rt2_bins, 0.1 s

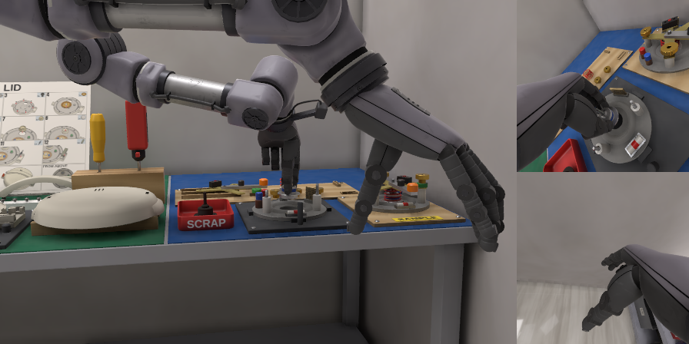R 622 -8 113, 0 0 -100, 100 0 0, 96, tips 15 -12 123, 26 105 124, 5 106 125, -16 106 122, -40 102 103. L 378 453 54, 1 0 -100, 15 -99 0, 20, tips 15 -28 124, 22 -64 125, 5 -63 125, -12 -43 56, -28 -40 51. Base. Camera 627 -523 253, -30 94 -17, 95 30 -1

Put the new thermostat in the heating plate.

0 128 128 128 128 128 128 0 128 128 128 128 128 128 128 128 128 128 128 128 128 128 128 128 128 125 128 128 128 240 128 128 128 128 128 128 128 128 128 128 128 128 128 128 128 128 128 128
